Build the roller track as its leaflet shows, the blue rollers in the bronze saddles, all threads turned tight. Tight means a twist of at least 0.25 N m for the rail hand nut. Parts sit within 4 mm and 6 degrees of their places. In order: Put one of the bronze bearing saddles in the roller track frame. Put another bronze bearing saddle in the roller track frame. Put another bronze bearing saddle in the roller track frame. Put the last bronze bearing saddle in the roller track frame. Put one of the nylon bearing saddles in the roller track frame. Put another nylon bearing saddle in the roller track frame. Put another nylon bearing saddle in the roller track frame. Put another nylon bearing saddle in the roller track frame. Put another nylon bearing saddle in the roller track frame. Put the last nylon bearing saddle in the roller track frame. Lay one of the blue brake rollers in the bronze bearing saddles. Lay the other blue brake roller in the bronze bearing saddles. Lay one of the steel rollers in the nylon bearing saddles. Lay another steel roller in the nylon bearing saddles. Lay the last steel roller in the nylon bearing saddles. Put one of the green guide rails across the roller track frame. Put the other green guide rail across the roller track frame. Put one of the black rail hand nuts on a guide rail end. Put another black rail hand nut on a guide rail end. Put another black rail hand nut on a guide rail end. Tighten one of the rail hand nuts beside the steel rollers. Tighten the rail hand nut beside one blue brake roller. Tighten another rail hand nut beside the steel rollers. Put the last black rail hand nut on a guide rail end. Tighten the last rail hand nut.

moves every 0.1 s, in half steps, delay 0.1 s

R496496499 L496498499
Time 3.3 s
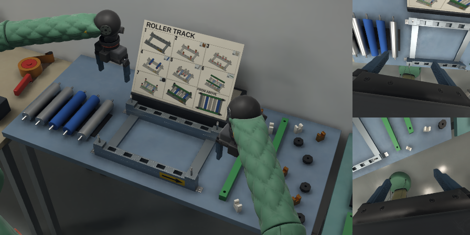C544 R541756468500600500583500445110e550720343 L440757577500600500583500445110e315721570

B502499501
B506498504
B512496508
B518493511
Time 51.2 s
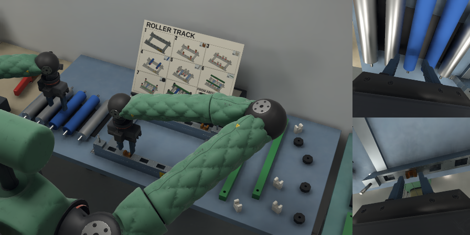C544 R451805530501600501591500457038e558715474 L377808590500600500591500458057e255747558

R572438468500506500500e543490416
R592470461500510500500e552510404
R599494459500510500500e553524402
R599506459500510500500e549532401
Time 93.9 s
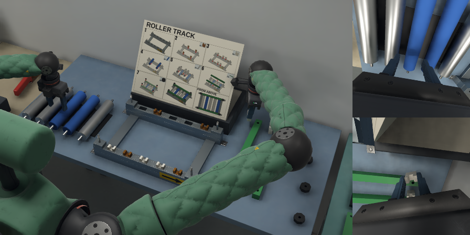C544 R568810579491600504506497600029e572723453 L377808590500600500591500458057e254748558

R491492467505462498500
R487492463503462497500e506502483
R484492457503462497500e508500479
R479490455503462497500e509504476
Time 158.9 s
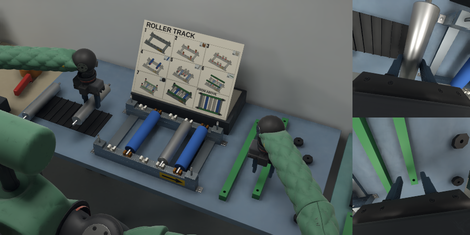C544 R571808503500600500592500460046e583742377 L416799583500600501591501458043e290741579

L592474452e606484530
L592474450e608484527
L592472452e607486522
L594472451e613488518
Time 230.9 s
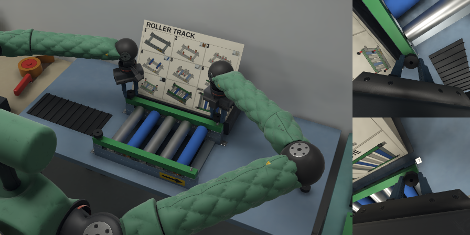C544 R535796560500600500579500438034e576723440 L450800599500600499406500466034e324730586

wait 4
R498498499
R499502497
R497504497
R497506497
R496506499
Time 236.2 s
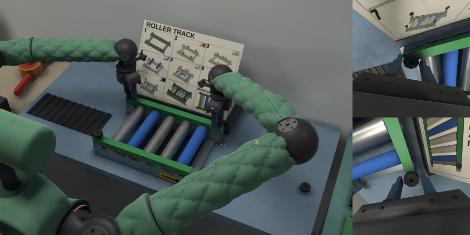C544 R535800559500600500542500591044e569704443 L450800599501600499565499424044e323743588

R496496499500390500500 L496496499499390502500
R497498497501392498500e505530515 L496498499499392502500e513500501
R498496499501392498500 L498496499500392500500
R496496499500392500500 L498496499500392500500
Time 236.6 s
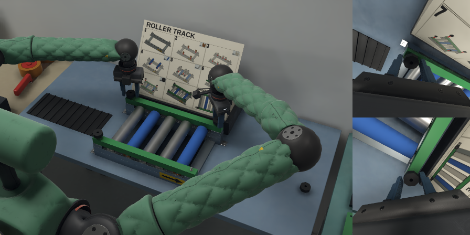C544 R535800559500600500464500593044e572710442 L450800599500600499600500494044e324741588

R498498499500392500500e504526517 L496496499500392500500e509498499
R498498499500392500500 L496498499500394500500
R496496499500392500500 L499498497500394500500
R496496499500392500500e501524515 L499500497500390500500e514498503
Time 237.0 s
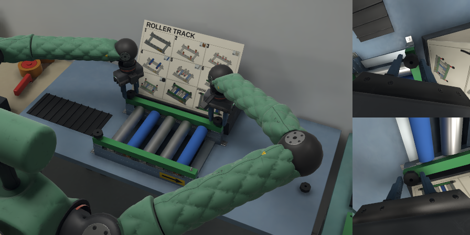C544 R535800559500600500408500539044e574714442 L450800599500600499574500567044e324739588

R498496499500392500500 L498496499500390500500
R498496499500392500500e500520517 L496494499500392500500
R497498497500392500500 L496496499500392500500
R496496499500394500500 L498498499500394500500e515496501
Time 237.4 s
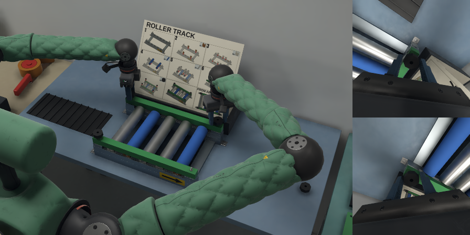C544 R535800559500600500407500462044e575718441 L450800599500600499504501600044e324737587

R496498499498390499500 L498498499500390500500
R498496499500388500500e498514516 L498496499500390500500
R498498499500392500500 L496498499500392500500
R496496499500390500500 L496498499500390500500e513494501
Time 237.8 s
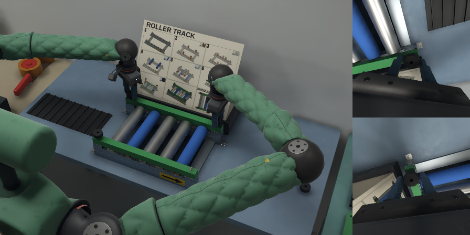C544 R535800559500600500462500407044e576721441 L450800599500600500432501573044e324735587

R496496499500390500500 L496496499500390500500
R498496499500394500500e501520515 L498496499500392500500
R499498497500392500500 L499498497499390502500
R496496499500390500500e498514516 L498498499499390502500
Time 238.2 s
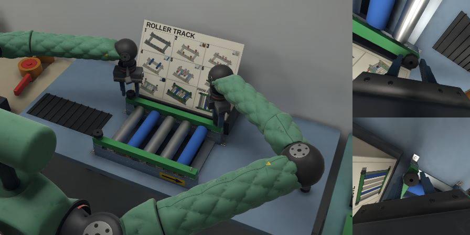C544 R535800559500600500539500408044e577724441 L450800599500600500400500501044e324732587

R498498499500390500500 L496498499500392500500
R497494501500392500500 L496496499500392500500e511492500
R496496499498390499500 L496496499500390500500
R497498497501398498500e498514516 L498496499500398500500
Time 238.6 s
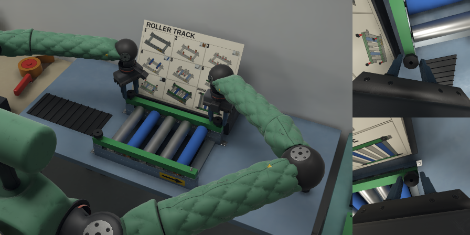C544 R535800560500600500593500464044e577727441 L450800599500600500429500430044e324730586

R499498497500434500500 L498498499500434500500
R498496499500476500500
R496496500
R496496500500500500460 L496498499500500500460
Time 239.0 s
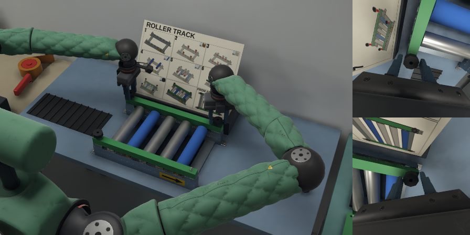C544 R535800559500600500600500503044e578728440 L450800599500600500461500408044e325728586

R496496499500500500460 L496496499500500500460
R497496497500500500460 L496496499500500500460
R499496497500500500462 L499496497500500500490
L499496497500500500490
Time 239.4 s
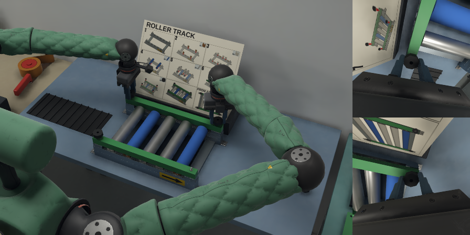C544 R535800559500600500600500503035e578728441 L450800599500600500461499408034e325728586

L498496499501500498490
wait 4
R496496499500546500500 L498496499500544500500
R496496499501590498500e494496517 L499496497500590500500
R496496499500608500500e492490516 L499496497501610498500e509522505
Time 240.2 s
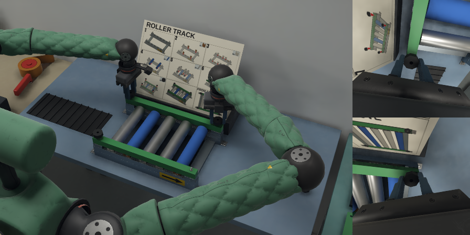C544 R535800559500600500598500481035e577728441 L450800599500600500443499418034e325728586

R496496499500606500500 L499496497501608498500
R496496499500608500500e494494517 L499496497501608498500
R496496499500610500500 L499496497499610497500
R496496499501608498500e493492519 L499496497499610497500e509518504
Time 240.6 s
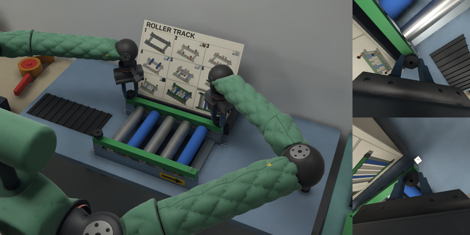C544 R535800559500600500555500417035e577725441 L450800599500600500401500483034e324731587

R496496499501608498500 L499496497501610498500
R496496499500610500500e492488516 L499496497501610498500
R496496499502608501500 L499496497499608497500
R496496499502610501500 L499496497499608497500
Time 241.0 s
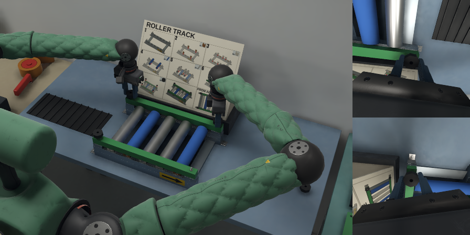C544 R535800559500600500479500402035e576722441 L450801599500600500420500559034e324733587

R496496499500608500500e493494519 L497496497499608497500e509516504
R496496499501610498500 L497496497499610497500
R496496500501608498500e490488520 L496496499498610499500
R497496501501608498500 L496496499498608499500
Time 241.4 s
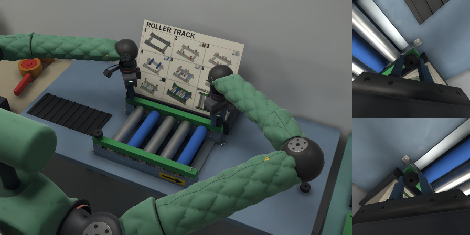C544 R535801559500600499416500446035e575720441 L450801599500600500486500599034e324735587

R497496501501610498500e490488520 L499496497498610499500
R498496499501610498500 L499496497498608499500
R498496499501608498500e490486520 L499496497498608499500e510514502
R498496499501608498500 L496496499498610499500
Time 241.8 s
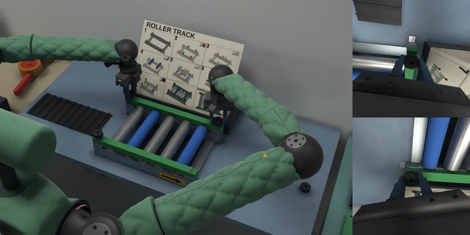C544 R535801559500600500403500523035e574716441 L450801599500600500561500579034e324738587

R497496501501608498500 L496496499498608499500
R498496499501610498500e488486521 L496496499498608499500e512514502
R498496499501610498500 L496496499498610499500
R498496499501608498500e487484523 L496496499498608499500
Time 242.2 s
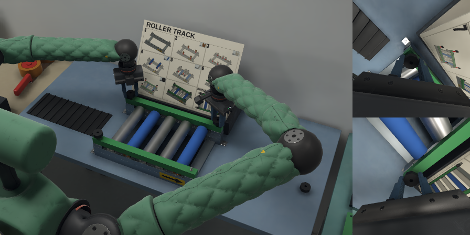C544 R535801559500600500449500586035e573713442 L450801599500600500599500512034e324740588

R498496499500608500500 L496496499500608500500
R498496499500608500500e484482524 L498496499500608500500
R498496499501610498500 L498496499500610500500
R498496499501608498500 L498496499500608500500e512510502
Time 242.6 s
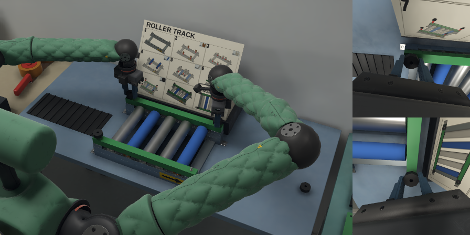C544 R535801559500600500526500597035e571708443 L450801599500600500578500437034e324742588

R498496499500600500510 L498496499500600500510
R498496499500564500500 L498496499500564500500
L498496499500526500500
hold
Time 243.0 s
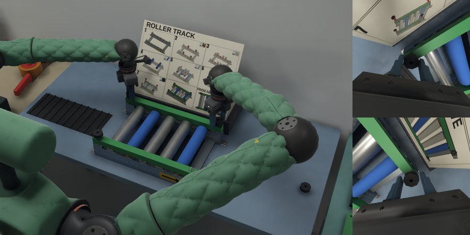C544 R535801560500600500574500567045e569704444 L450801599500600499530499405044e324743588

R499498497500492500500 L497498497500492500500
R499496497500456500500 L497498497500454500500
R497496497500416500500e503524514 L496498499500416500500e510500502
R496496499501396498500 L498498499500396500500
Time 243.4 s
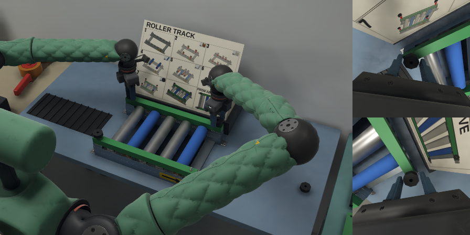C544 R535801559500600500559500581045e570705443 L450801599500600499549500413044e324743588

R496496499501390498500 L498496499500390500500
R498498499498390499500e507530516 L498498499500390500500e510498502
R498498499498392499500 L498498499500392500500
R496496499500394500500e503524514 L496496499500392500500
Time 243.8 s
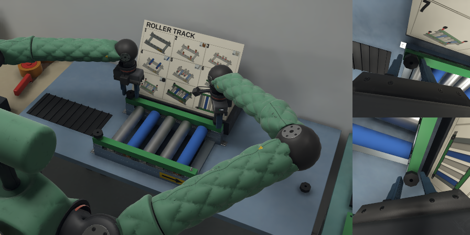C544 R535801559501600500484501599045e572709443 L450801599500600500597500474044e324741588

R497498497500390500500 L497496497500390500500
R498494499500390500500 L497496497500392500500e508498501
R498496499500390500500 L498496499500392500500
R498498499500390500500e502524516 L498498499500390500500
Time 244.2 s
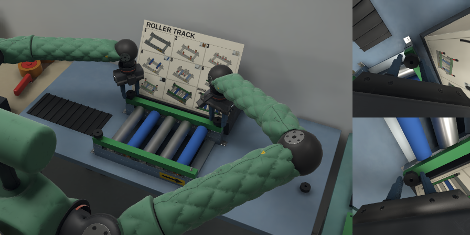C544 R535801559501600500418501557045e573714442 L450801599500600500586500551044e324740588

R496498499500392500500 L498500499500390500500
R496496499500392500500 L496498499500390500500e513494501
R498496499500392500500e501520515 L496496499500392500500
R498496499500390500500 L499494497500392500500
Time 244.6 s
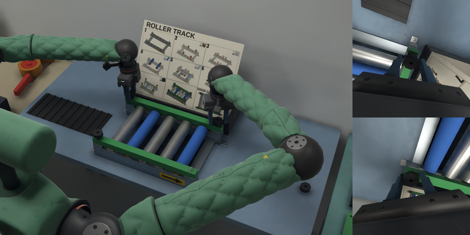C544 R535801559500600500402500482045e575718441 L450801599500600500524500597044e324738587

R496496499500390500500 L498496499500390500500
R497498497498390499500e500522517 L498498499500390500500
R498496499500392500500 L498498499500392500500
R498496499500392500500e498516516 L496496499500392500500e513494501
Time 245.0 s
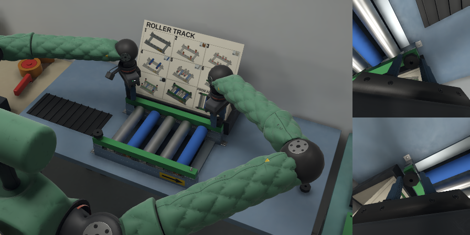C544 R535801559500600500445500417045e576721441 L450801599500600500447500585044e324736587

R496498499500392500500 L496498499500390500500
R496494499500394500500 L496496499500392500500
R498498499498390499500e498518516 L496496499500390500500e512494502
R498498499498392499500 L498496499500392500500
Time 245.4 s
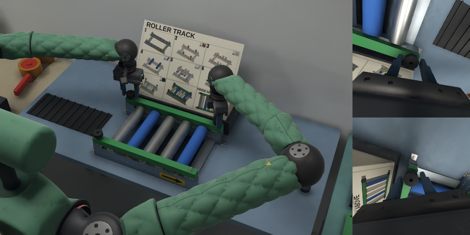C544 R535801559500600500521500402045e577724441 L450801599500600500402500520044e324734587

R496496499500392500500e498514516 L499498497500394500500
R497496497500390500500 L498500499500392500500
R498494499500392500500 L498496499500392500500e513494501
R498498499500390500500 L496496499500390500500
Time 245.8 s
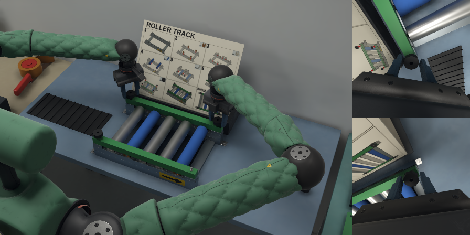C544 R535801559500600500584500446045e577726441 L450801599500600500416500446044e324731587

R498498499500398500500e497514518 L496496499500398500500
R496498499500436500500 L496498499498436499500
R496494500500476500500 L498496499498476499500
hold
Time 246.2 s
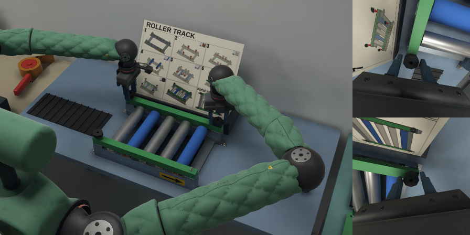C544 R535801559500600500600500502045e578728440 L450801599501600500460500408044e324728586

R496496499501500498460 L498498499500500500460
R498496499501500498460 L498498499500500500460
R498496499500500500460 L497496497500500500460
R496496499500500500464 L498496499500500500490
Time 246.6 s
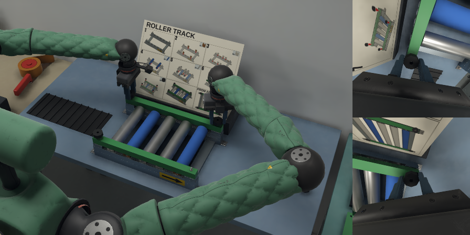C544 R535801559500600500600500503036e578728441 L450801599500600499461500408035e325728586

L498496499500500500490
L498496499500500500490
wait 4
R498496499500546500500 L498496499500544500500
R498496499500590500500e494496517 L498496499501588498500e511516504
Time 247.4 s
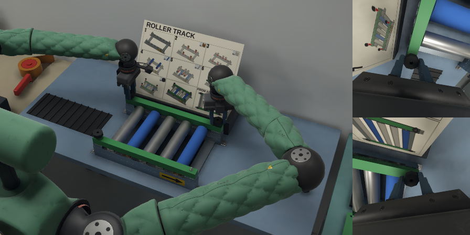C544 R535801559500600500600500499036e578728441 L450801599500600499458499409035e325728586

R498496499500606500500 L498496499501608498500
R496496499500608500500e494494517 L496496499501610498500
R498496499500610500500 L496496499501610498500
R498496499500608500500e492488516 L498496499501608498500
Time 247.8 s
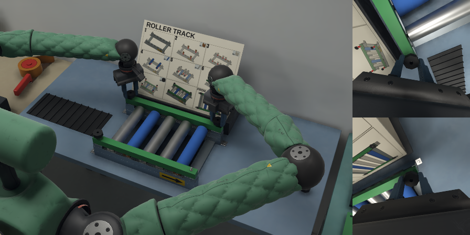C544 R535801559500600500571500429036e577726441 L450801599500600499406500465035e324731587

R498496499500608500500 L499496497501608498500e509518504
R498496499501610498500 L499496497501610498500
R498496499501610498500 L498496499501610498500
R498496499503610499500e494496517 L498496499501610498500e509518504
